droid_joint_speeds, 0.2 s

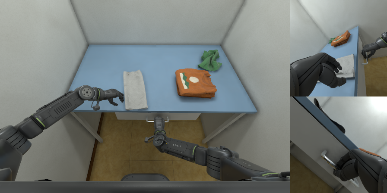R joints 22 14 -82 57 -57 -53 122, 483 -71 710, 50 0 -87, 87 0 50, 0, tips 13 34 103, 17 41 103, 3 41 103, -10 43 102, -23 46 92. L joints 35 44 -56 84 93 -39 -41, 519 148 887, 0 -26 -97, -58 79 -21, 22, tips 13 -22 105, 18 -57 105, 3 -57 105, -10 -57 103, -24 -58 92. Torso joints 838. Base. Head 0 54. Camera 127 1 1497, 58 0 -82, 0 -100 0

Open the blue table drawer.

[-0.03, 0.01, -0.01, 0.03, -0.01, -0.03, 0.00, 1.00, 0.000, 0.000, 0.000, 0.000, 0.000, 0.000, 0.000, 0.000, 0.000, 0.000, 0.000, 0.000, 0.001, -0.006, -0.001, 0.00, 0.00, 0.00, 0.00, 0.00, 0.00, 0.00, 0.72, 0.000, 0.000, 0.000, 0.000, 0.000, 0.000, 0.000, 0.000, 0.000, 0.000, 0.000, 0.000, 0.000, 0.000, 0.000, 0.001, 0.000, 0.000, 0.00, 0.00, 0.00]
